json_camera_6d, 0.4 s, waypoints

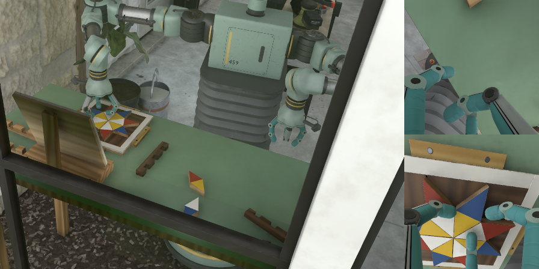R -370 -79 1678, -9 81 58, 67 -38 64, 46, tips 0 -33 135, 27 15 132, -26 15 132. L 270 31 1521, -12 81 58, -20 55 -81, 54, tips 0 -29 103, 33 -19 146, -33 -19 146. Base. Camera 989, 12 -80 -58
{"right": {"position": [-0.370, -0.079, 1.678], "rotation": [-0.737, -0.448, 0.506, 0.670, -0.385, 0.635], "gripper": 0.046, "thumb": [0.000, -0.033, 0.135], "index": [0.027, 0.015, 0.132], "middle": [-0.026, 0.015, 0.132]}, "left": {"position": [0.270, 0.031, 1.521], "rotation": [0.973, 0.210, -0.097, -0.200, 0.554, -0.808], "gripper": 0.054, "thumb": [0.000, -0.029, 0.103], "index": [0.033, -0.019, 0.146], "middle": [-0.033, -0.019, 0.146]}, "base": [0.000, 0.000, 0.000]}

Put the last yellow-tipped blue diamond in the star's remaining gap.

{"right": {"position": [-0.370, -0.085, 1.673], "rotation": [-0.737, -0.448, 0.505, 0.670, -0.387, 0.634], "gripper": 0.050, "thumb": [0.000, -0.037, 0.134], "index": [0.028, 0.015, 0.132], "middle": [-0.027, 0.015, 0.132]}, "left": {"position": [0.269, 0.031, 1.520], "rotation": [0.973, 0.211, -0.096, -0.200, 0.554, -0.808], "gripper": 0.054, "thumb": [0.000, -0.028, 0.102], "index": [0.033, -0.019, 0.146], "middle": [-0.033, -0.019, 0.146]}, "base": [0.000, 0.000, 0.000]}
